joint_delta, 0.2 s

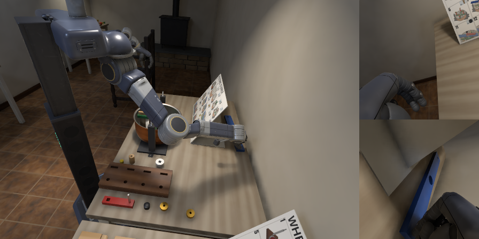R joints 69 58 -82 44 105 -42 -108, 571 -522 25, 39 -32 -86, 65 76 1, 0, tips 21 44 81, 17 51 125, 6 44 75, -10 41 66, -23 39 60. L joints 76 81 -84 111 75 -63 15, 471 271 243, 0 0 -100, -94 34 0, 24, tips 15 -27 124, 23 -66 126, 7 -66 126, -10 -40 66, -21 -39 60. Torso joints 630. Base. Camera -172 -850 696, 54 61 -57, 77 -63 7

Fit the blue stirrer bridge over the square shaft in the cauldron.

R539499485513512487478500t500500500i500497499m500500500r500500500l500500500 L499501501501500499502501t500500500i500500500m500500500r500500500l500499500 B500500500
